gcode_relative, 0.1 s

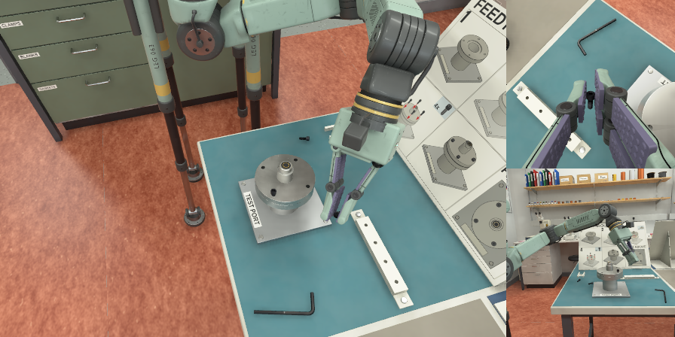R 770 148 117, 44 -36 -83, -70 -71 -6, 9. Base. Camera 1042 -27 591, -62 11 -78, 19 98 -2

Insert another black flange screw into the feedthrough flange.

G91 G1 X-12.4 Y-2.5 Z5.3 A-4.5 B-4.5 C0.9 S0.6
